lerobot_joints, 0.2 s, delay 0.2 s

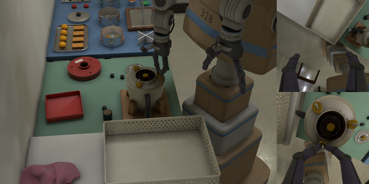R joints 121 5 -119 123 -53 11 -53, 283 -112 185, 0 0 -100, -23 -97 0, 10, tips 0 -13 146, 0 13 146. L joints 149 27 -119 113 -70 46 -98, 331 223 381, 0 0 -100, 0 -100 0, 126, tips 0 75 146, 0 -74 147. Torso joints 480. Base. Camera 1102 774 1103, -47 -59 -65, -78 63 0
{"right_j1.pos": 120.5, "right_j2.pos": 5.4, "right_j3.pos": -119.4, "right_j4.pos": 123.4, "right_j5.pos": -52.9, "right_j6.pos": 11.0, "right_j7.pos": -52.6, "right_grip.pos": 8, "right_thumb_x.pos": 0.0, "right_thumb_y.pos": -13.3, "right_thumb_z.pos": 145.5, "right_index_x.pos": 0.0, "right_index_y.pos": 13.4, "right_index_z.pos": 146.3, "left_j1.pos": 148.8, "left_j2.pos": 26.6, "left_j3.pos": -119.5, "left_j4.pos": 113.4, "left_j5.pos": -69.9, "left_j6.pos": 45.7, "left_j7.pos": -98.5, "left_grip.pos": 100, "left_thumb_x.pos": 0.0, "left_thumb_y.pos": 74.5, "left_thumb_z.pos": 146.0, "left_index_x.pos": 0.0, "left_index_y.pos": -74.0, "left_index_z.pos": 146.6, "t1.pos": 479.8, "forward.pos": 0.0, "left.pos": 0.0, "turn_left.pos": 0.0}

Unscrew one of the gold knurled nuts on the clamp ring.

{"right_j1.pos": 122.5, "right_j2.pos": 3.3, "right_j3.pos": -123.4, "right_j4.pos": 123.5, "right_j5.pos": -48.0, "right_j6.pos": 10.5, "right_j7.pos": -107.9, "right_grip.pos": 14, "right_thumb_x.pos": 0.0, "right_thumb_y.pos": -15.4, "right_thumb_z.pos": 146.7, "right_index_x.pos": 0.0, "right_index_y.pos": 17.8, "right_index_z.pos": 149.2, "left_j1.pos": 148.8, "left_j2.pos": 26.6, "left_j3.pos": -119.5, "left_j4.pos": 113.3, "left_j5.pos": -70.0, "left_j6.pos": 45.7, "left_j7.pos": -98.6, "left_grip.pos": 100, "left_thumb_x.pos": 0.0, "left_thumb_y.pos": 74.6, "left_thumb_z.pos": 146.0, "left_index_x.pos": 0.0, "left_index_y.pos": -74.0, "left_index_z.pos": 146.6, "t1.pos": 479.5, "forward.pos": 0.1, "left.pos": 0.0, "turn_left.pos": 0.0}
